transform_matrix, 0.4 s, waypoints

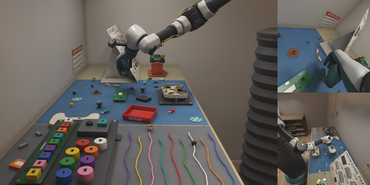R 261 -672 63, 0 1 -100, -40 -92 -1, 4, tips 17 33 106, 18 61 108, 7 43 74, -10 40 66, -21 39 59. Base. Camera 1135 120 372, -74 -59 -31, -63 78 0
matrix: 0.918 -0.395 -0.001 0.261 -0.395 -0.918 0.006 -0.672 -0.004 -0.005 -1.000 0.063; gripper: 0.004; thumb: 0.017 0.033 0.106; index: 0.018 0.061 0.108; middle: 0.007 0.043 0.074; ring: -0.010 0.040 0.066; little: -0.021 0.039 0.059
base: 0.000 0.000 0.000

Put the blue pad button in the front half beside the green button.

matrix: 0.920 -0.392 -0.004 0.262 -0.392 -0.920 0.004 -0.672 -0.006 -0.002 -1.000 0.064; thumb: 0.017 0.032 0.107; index: 0.017 0.061 0.108; ring: -0.010 0.041 0.066; little: -0.022 0.039 0.059
base: -0.029 -0.054 0.062
